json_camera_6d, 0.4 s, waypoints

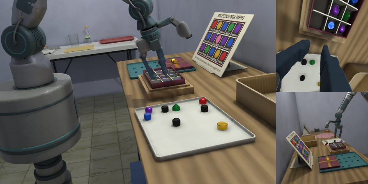R 96 -75 970, 34 87 35, 93 -37 0, 32. Base. Camera 376, -11 -94 -33
{"arm": {"position": [0.096, -0.075, 0.970], "rotation": [-0.133, -0.326, 0.936, 0.931, -0.366, 0.005], "gripper": 0.032}, "base": [0.000, 0.000, 0.000]}

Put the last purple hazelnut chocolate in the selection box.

{"arm": {"position": [0.056, -0.033, 0.888], "rotation": [-0.131, -0.322, 0.938, 0.932, -0.362, 0.006], "gripper": 0.032}, "base": [0.000, 0.000, 0.000]}
